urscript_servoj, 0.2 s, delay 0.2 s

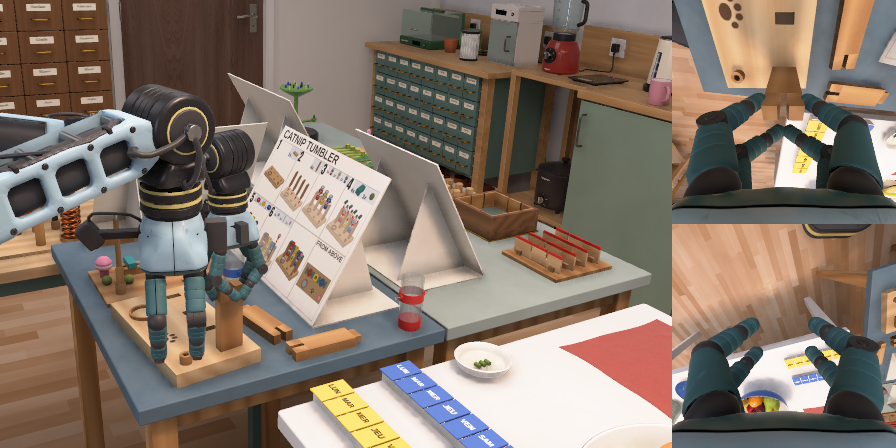R joints 116 64 -99 95 103 -103 -58, 471 -340 271, 0 0 -100, 0 100 0, 50, tips 19 -33 131, 19 33 131, -19 33 131, -19 -33 131. L joints 79 9 -72 63 -106 95 74, 562 18 135, 4 -7 -100, 92 39 0, 34, tips 19 24 131, 19 -26 131, -19 -6 126, -19 6 126. Torso joints 648. Base. Camera 467 -1042 661, 22 91 -36, 97 -22 4
servoj([2.0274, 1.1147, -1.7319, 1.6565, 1.7912, -1.8005, -1.0188]) # right
rq_move(141) # right
set_thumb([0.019, -0.033, 0.131]) # right
set_index([0.019, 0.033, 0.131]) # right
set_middle([-0.019, 0.033, 0.131]) # right
set_ring([-0.019, -0.033, 0.131]) # right
servoj([1.3801, 0.1574, -1.2512, 1.1041, -1.8554, 1.6543, 1.2976]) # left
rq_move(178) # left
set_thumb([0.019, 0.024, 0.131]) # left
set_index([0.019, -0.026, 0.131]) # left
set_middle([-0.019, -0.006, 0.126]) # left
set_ring([-0.019, 0.006, 0.126]) # left
set_torso([0.648])
set_base([0.000, 0.000, 0.0000])

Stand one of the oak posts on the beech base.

servoj([2.0273, 1.1130, -1.7318, 1.6525, 1.7912, -1.8013, -1.0211]) # right
servoj([1.3766, 0.1560, -1.2534, 1.1040, -1.8575, 1.6495, 1.2984]) # left
rq_move(175) # left
set_thumb([0.019, 0.026, 0.131]) # left
set_index([0.019, -0.028, 0.131]) # left
set_middle([-0.019, -0.008, 0.126]) # left
set_ring([-0.019, 0.009, 0.126]) # left
set_base([0.000, 0.000, -0.0001])
